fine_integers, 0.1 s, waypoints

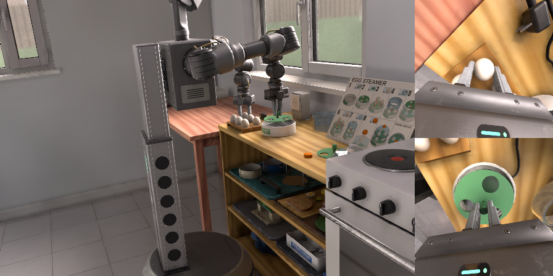R 489 29 104, 0 0 -100, 99 14 0, 16. L 417 306 42, 0 0 -100, 72 -70 0, 42. Base. Camera -300 -1758 557, 22 94 -27, 96 -26 -9
48870,2893,10446,20597,23693,16,1644,41714,30607,4232,28913,12248,44,4191,0,0,0

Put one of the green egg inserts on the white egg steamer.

48957,2788,8523,20580,23697,15,1259,41747,30572,4242,28880,12353,-45,4032,2,0,-11
